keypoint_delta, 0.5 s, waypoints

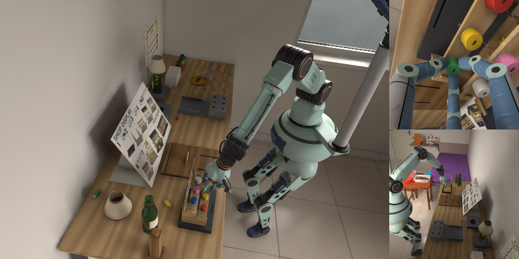R 130 871 651, -26 96 5, -95 -27 17, 18, tips 0 -18 146, 14 8 146, -15 8 146. Base. Camera 971, 6 66 75, 100 -9 0

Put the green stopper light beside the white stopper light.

R500501500511502498489496502t500493500i506504500m494504500 B500500500
